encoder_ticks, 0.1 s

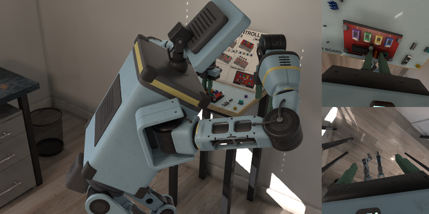R joints 135 31 -65 108 -66 116 -95, 411 -132 1102, 0 0 -100, 0 -100 0, 110. L joints -9 82 41 123 86 -94 74, 360 464 862, 0 -1 -100, 71 -70 0, 18. Torso joints 351. Base. Camera -87 -1296 1757, 11 87 -48, 99 -12 0
3585,2402,1307,3278,1292,3363,969,110,1950,2986,2518,3451,3030,976,2886,18,351,0,0,2048

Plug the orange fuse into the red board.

3585,2402,1307,3278,1292,3363,969,110,1950,2986,2518,3451,3031,976,2887,19,351,0,0,2048
